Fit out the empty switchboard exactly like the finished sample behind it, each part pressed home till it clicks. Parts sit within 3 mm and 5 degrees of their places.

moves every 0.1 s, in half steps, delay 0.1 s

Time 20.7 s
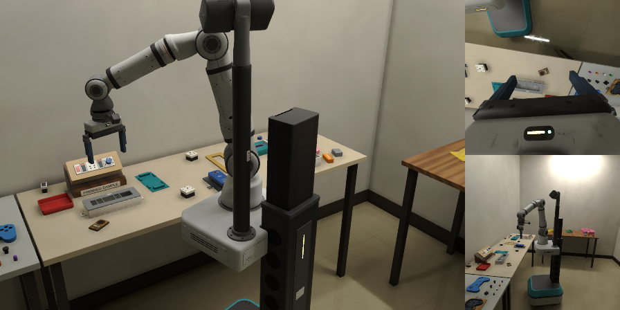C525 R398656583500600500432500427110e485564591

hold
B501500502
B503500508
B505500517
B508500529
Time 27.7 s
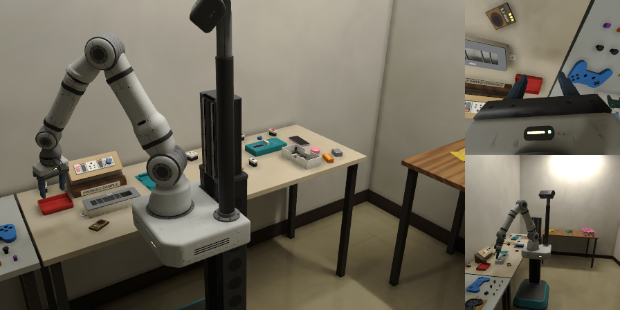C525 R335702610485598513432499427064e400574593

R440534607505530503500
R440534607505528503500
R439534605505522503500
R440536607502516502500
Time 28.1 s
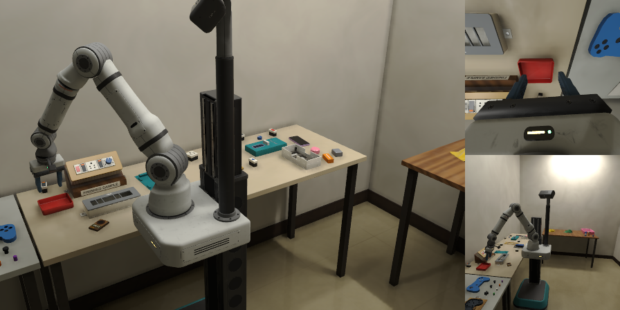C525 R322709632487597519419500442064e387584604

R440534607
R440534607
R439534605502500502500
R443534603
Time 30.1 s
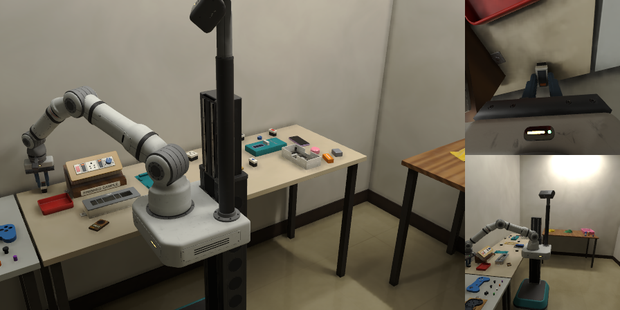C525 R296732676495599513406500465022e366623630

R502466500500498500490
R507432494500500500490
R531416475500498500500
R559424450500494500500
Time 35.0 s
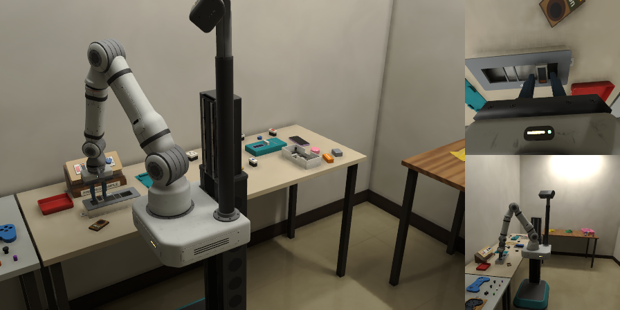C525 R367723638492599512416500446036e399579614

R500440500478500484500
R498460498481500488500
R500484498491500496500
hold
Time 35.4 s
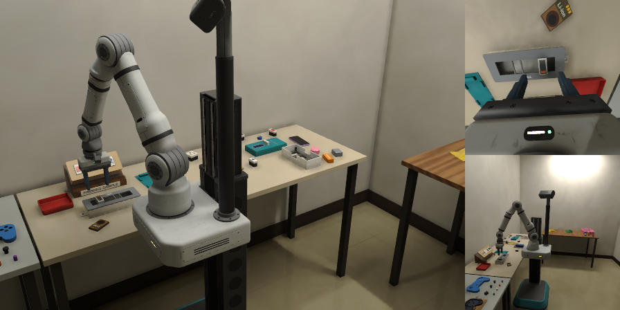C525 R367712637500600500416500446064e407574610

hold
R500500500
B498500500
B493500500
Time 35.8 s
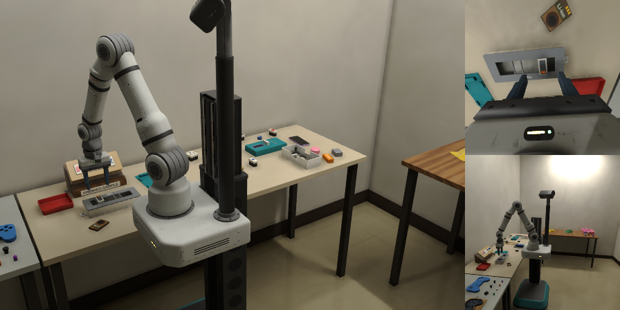C525 R368712638500600500416500446064e407574611

B487500500
B481500500
B476500500
B470500501
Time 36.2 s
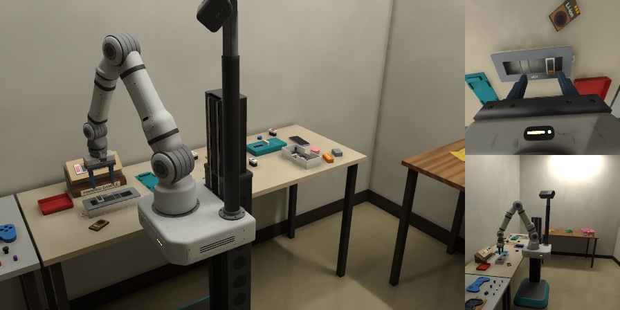C525 R374712642500600500416500446064e414574615

B465500501
B460500501
B456500502
B452500502
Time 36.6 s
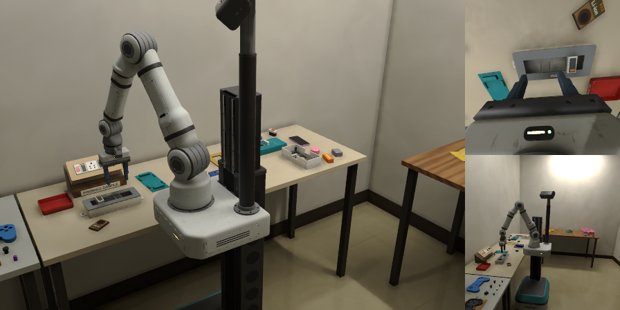C525 R388712650500600500416500446064e428574623

B448500503
B445500503
B444499504
B443499504
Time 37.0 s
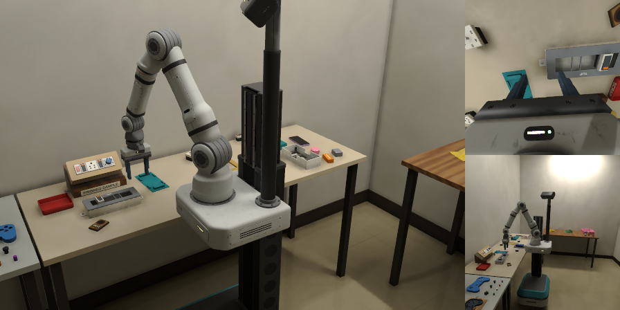C525 R406712661500600500416500446064e443574632

B441499505
B441499505
B441499504
B442499504
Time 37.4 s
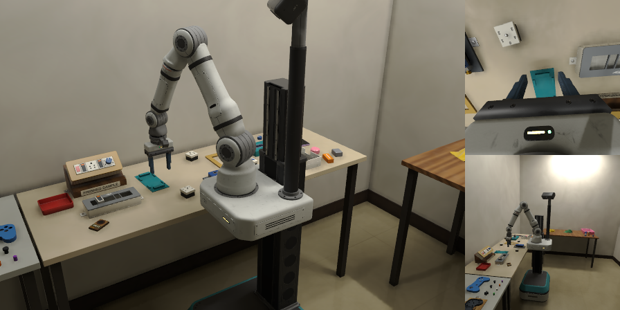C525 R427712673500600500416500446064e464574645

B444499503
B447499503
B449499502
B452498501
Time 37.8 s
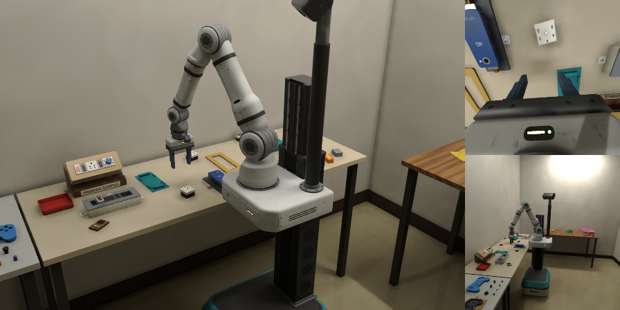C525 R446712685500600500416500445064e484574657

B456498500
B461498498
B466498496
B471498496
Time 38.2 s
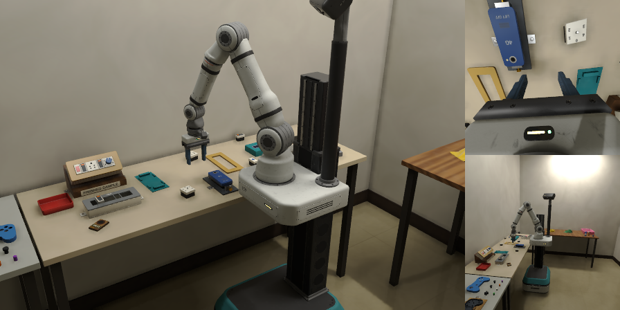C525 R461712693500600500417500444064e500574666

B476498496
B482498496
B488499496
hold
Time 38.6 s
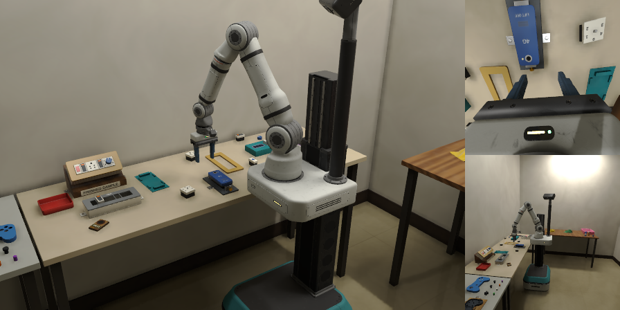C525 R469712698500600500417500444064e509574672

hold
hold
hold
hold
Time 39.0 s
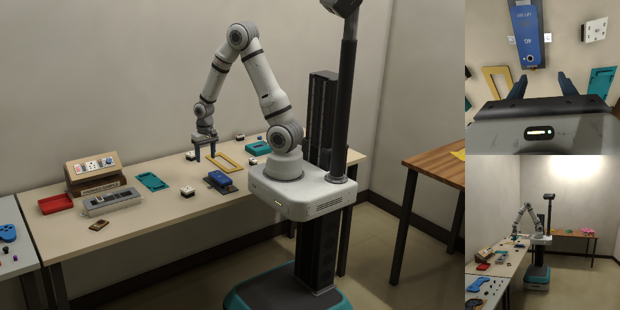C525 R470712699500600500417500445064e510574672

R519502529 B500500500
R538504559500502500500
R556504586500510500500
R563504599500518500500
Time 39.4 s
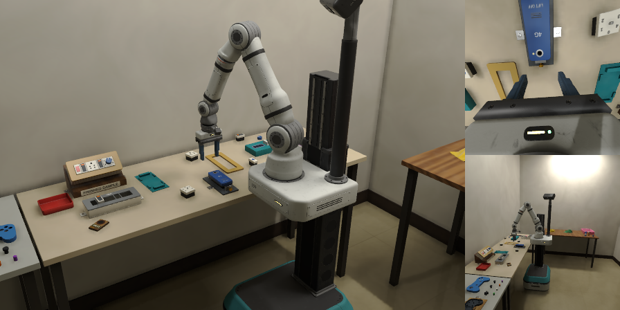C525 R477713709500600500415500447064e513574678

R568504604500528500500
R568506606502534500500
R568506606502538500500
R568506606502538498500
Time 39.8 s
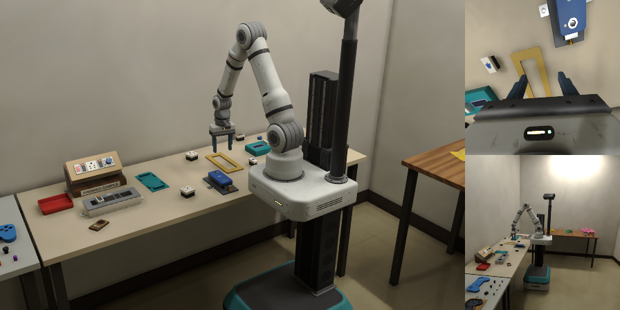C525 R489714729499600500406499465064e518576687

R568506606500538498500
R566506606502538500500
R566504606502538500500
R568504604502538500500
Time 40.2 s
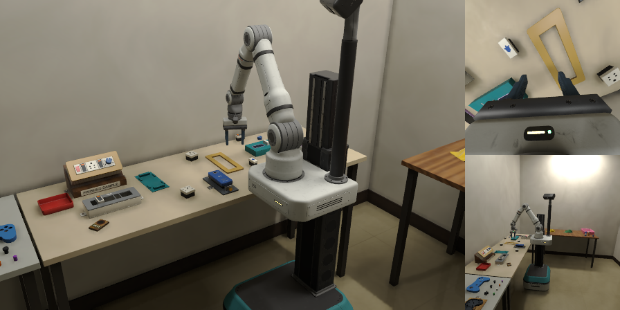C525 R503715751499600500400499492064e525581699

R568506604500538498500
R568506604500538498500
R566506606502538500500
R566506604502538500500
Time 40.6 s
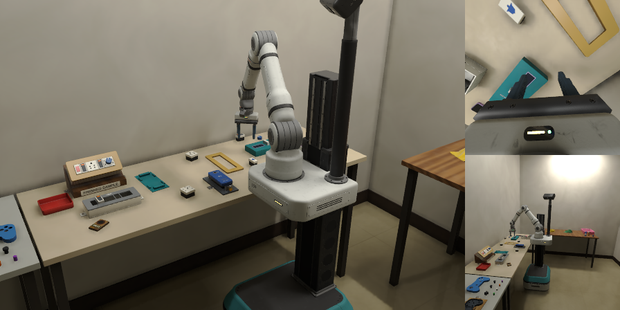C525 R518716773500600499402500520064e532588711

R568506604502538500500
R568506604502538500500
R568506604502538500500
R566506604500538500500
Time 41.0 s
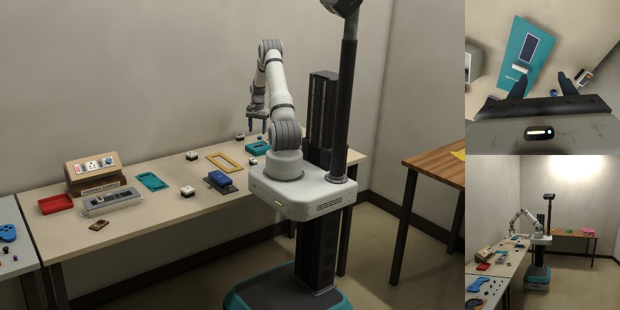C525 R532717796499600500412500547064e540598723

R566506604500538500500
R566506604502536498500
R565508602502530498500
R562516597502524500500
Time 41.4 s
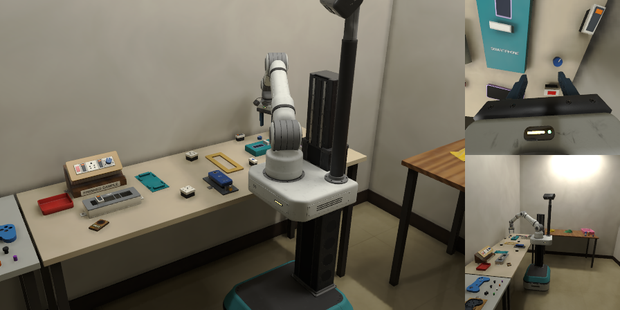C525 R546719818500600499427501569064e547615735

R550526577502514500500
R532532552502506500500
R514520528
R504508509
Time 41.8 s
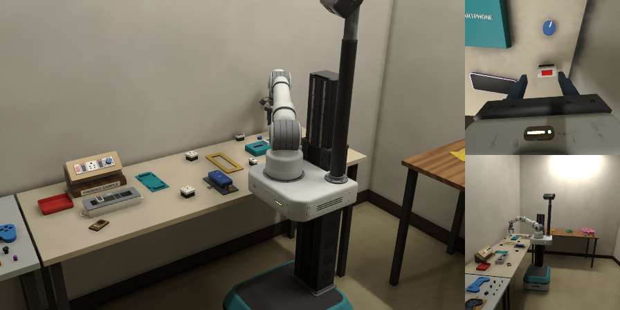C525 R556725833500600499434500575064e553640744

hold
hold
hold
hold
R498498500
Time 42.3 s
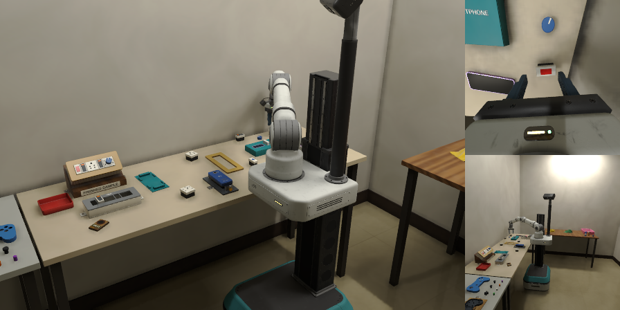C525 R556724833500600500434500575064e553640744

hold
hold
R500498500
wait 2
R493516504500502500500
R488532509
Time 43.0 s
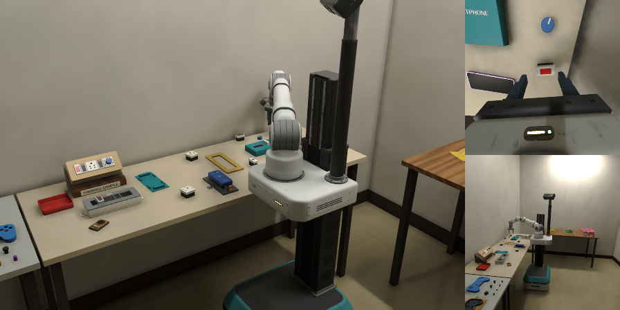C525 R556724833500600500434500575064e553640744

R489536506
R496528501500500500470
R500516500
hold
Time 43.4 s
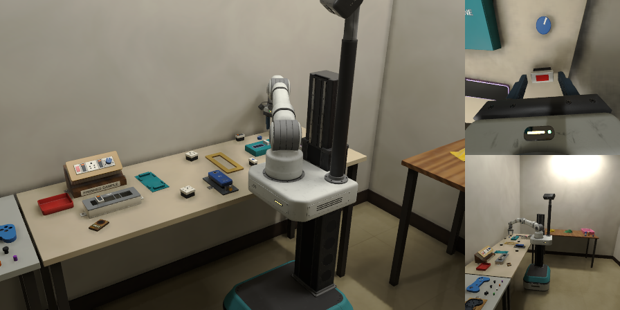C525 R554731834500600500435500576062e552646745

hold
hold
hold
R500494500500502500490
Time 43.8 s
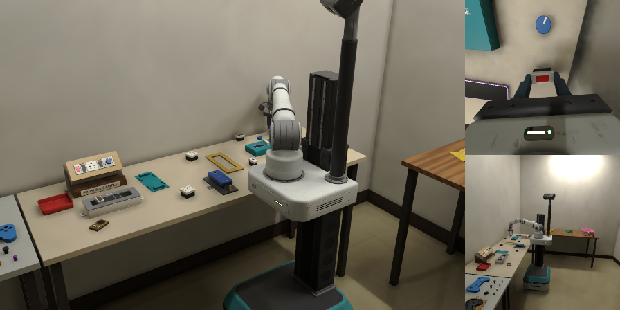C525 R554732834500600500435500576045e552647745

R500464498500502500490
R494430493500500500500
R473416471
R447424444
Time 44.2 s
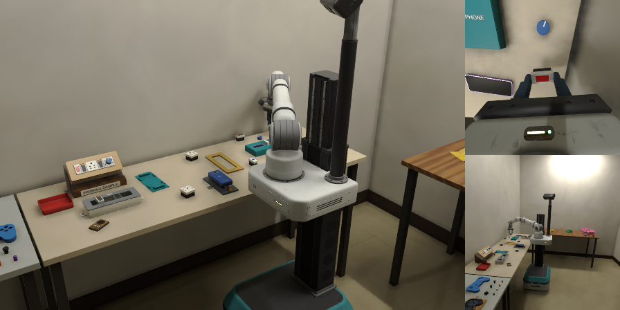C525 R553722833500600500435500576045e552641744

R426450424
R415476412
R412494407498502500500
R410498405
